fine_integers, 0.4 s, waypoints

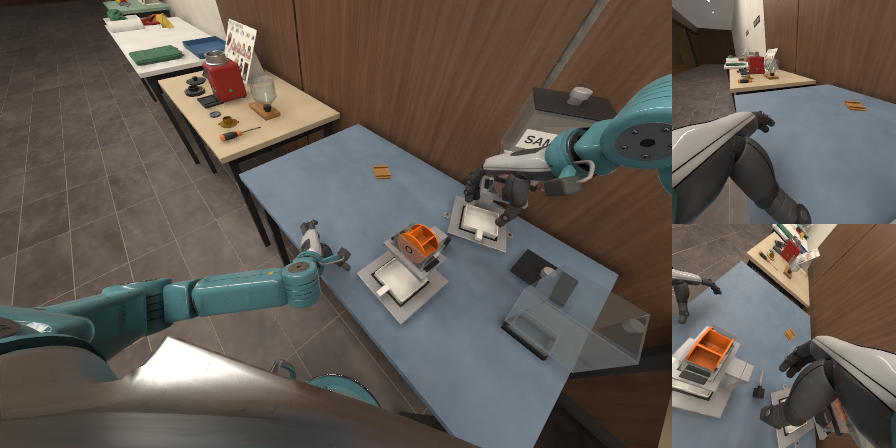R 494 -172 276, -5 -10 -99, 82 56 -10, 57, tips 15 11 125, 21 83 126, 4 83 125. L 468 127 59, 54 -39 -75, -64 -77 -5, 96, tips 15 36 106, 21 -130 107, 4 -130 108. Base. Camera 137 21 587, 60 17 -78, 28 -96 0
49437,-17242,27574,14631,27732,-1784,5676,1516,1119,12455,2093,8274,12564,406,8316,12484,46832,12740,5886,25921,-9647,10171,9600,1517,3628,10649,2108,-12979,10714,374,-13000,10848,0,0,0

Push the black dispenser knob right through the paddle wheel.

50538,-19584,24729,7663,29834,-2974,5940,1554,983,12450,2062,8423,12563,402,8323,12557,46883,12659,5876,25912,-9732,10028,9600,1527,3678,10610,2116,-12982,10710,446,-12994,10873,-46,-36,-3
